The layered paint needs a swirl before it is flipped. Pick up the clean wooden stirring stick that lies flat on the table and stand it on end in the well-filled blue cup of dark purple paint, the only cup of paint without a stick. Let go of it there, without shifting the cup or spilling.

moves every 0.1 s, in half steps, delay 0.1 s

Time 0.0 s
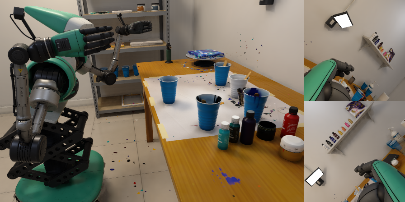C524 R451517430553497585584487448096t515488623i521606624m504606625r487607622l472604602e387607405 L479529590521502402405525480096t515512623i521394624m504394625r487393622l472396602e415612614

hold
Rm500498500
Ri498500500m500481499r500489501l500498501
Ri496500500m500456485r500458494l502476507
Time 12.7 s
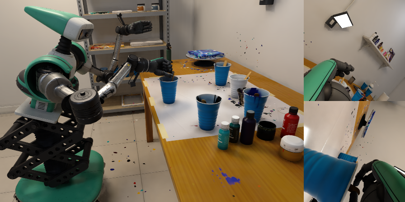C524 R522578502591533476525501597005t518534605i519561609m506545562r490543556l478542551e439574415 L479529590521502402405524480096t515512623i521394624m504394625r487393622l472396602e415612614

Rt501508496i501490494
hold
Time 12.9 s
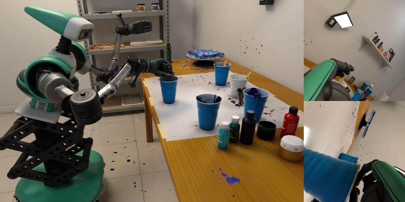C524 R522579502591533476525502597005t518534605i519561609m506545562r490543556l478542551e439574414 L479529590521502402405524480096t515512623i521394624m504394625r487393622l472396602e415612614

hold
hold
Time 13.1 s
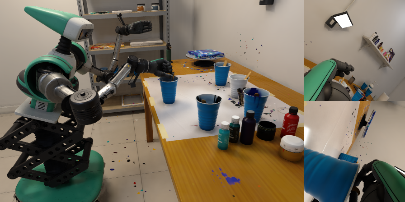C524 R522579502591533476525502597005t518534605i518561608m506545562r490543556l478542551e439574414 L479529590521502402405524480096t515512623i521394624m504394625r487393622l472396602e415612614

Rt500507497i501493496
Rt500502499i501497499
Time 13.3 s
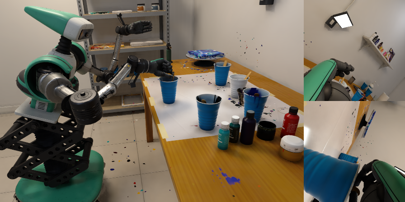C524 R522579502591533476525502597005t518534605i518561608m506545562r490543556l478542551e439574414 L479529590521502402405524480096t515512623i521394624m504394625r487393622l472396602e415612614

Rt500499500i500501500
Ri500502500
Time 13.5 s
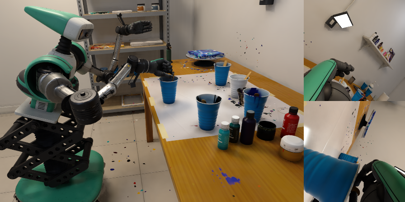C524 R522579502591533476525502597005t518533606i518561608m506545562r490543556l478542551e439574414 L479529590521502402405524480096t515512623i521394624m504394625r487393622l472396602e415612614

Rt500498500i499503500
Rt499494501i499506500m500499504r500499502l500499502
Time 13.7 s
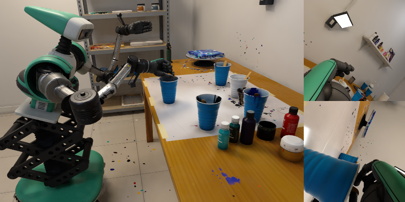C524 R522579502591533476525502597007t518533605i518562608m506545562r490543556l478542551e439574414 L479529590521502402405524480096t515512623i521394624m504394625r487393622l472396602e415612614

Rt499490500i499510499m500499506r500498506l500499503
Rt499491500m500500506r500499505l501497504
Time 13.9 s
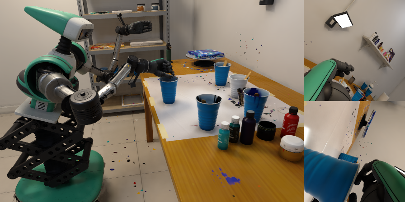C524 R522579502591533476525502597012t517529606i517566608m506544565r490542557l478541552e439574414 L479529590521502402405524480096t515512623i521394624m504394625r487393622l472396602e415612614

Rt499494500m500500506r500499503l501499505
Rm500499505r500500502
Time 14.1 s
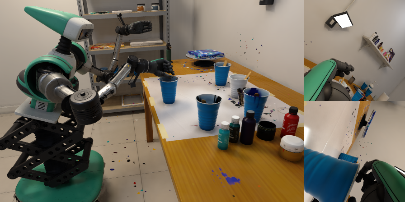C524 R522579502591533476525502597021t517523606i517572607m506545569r490541561l478539555e439574414 L479529590521502402405524480096t515512623i521394624m504394625r487393622l472396602e415612614

R498498500m500499504r500500502l500500503
R498486498r500500502
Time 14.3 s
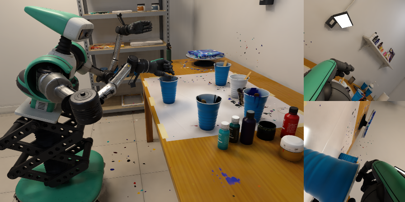C524 R522579502591533476525502597022t516521606i517573607m506544572r490541562l479539557e439574414 L479529590521502402405524480096t515512623i521394624m504394625r487393622l472396602e415612614

R496468498m500500501r500500502l500500502
R482442499m500500501r500500502
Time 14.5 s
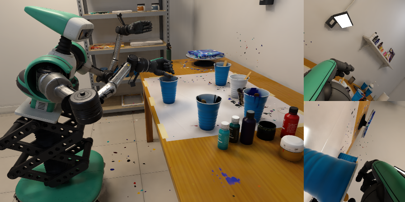C524 R522577502591533476525502597023t516521606i517573607m506543573r490541563l478539558e439574414 L479529590521502402405524480096t515512623i521394624m504394625r487393622l472396602e415612614

R464420502r500500502e502462500
R442412501
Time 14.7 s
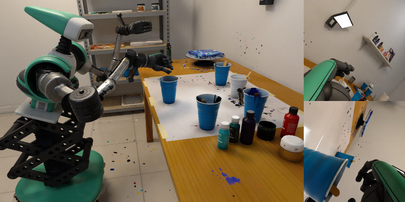C524 R519570502591533476525501597022t516521606i517573607m506543574r490541565l478539560e440572414 L479529590521502402405524480096t515512623i521394624m504394625r487393622l472396602e415612614

R424418500r500499501
R414430498
